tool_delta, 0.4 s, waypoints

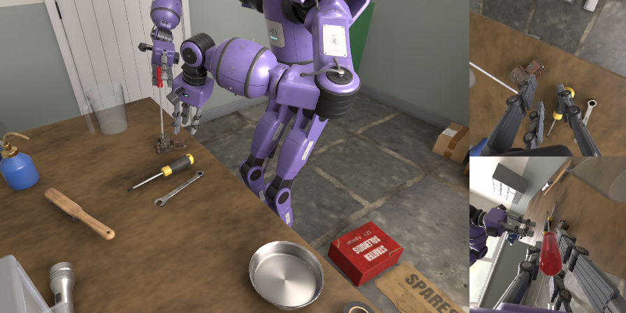R -254 469 1085, 15 31 -94, -30 92 25, 18. L -139 502 822, -21 96 17, 90 25 -34, 29. Camera 612, 0 60 80, 100 0 0

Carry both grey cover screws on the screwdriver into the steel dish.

R486562521527505527482 L505463509491495443498
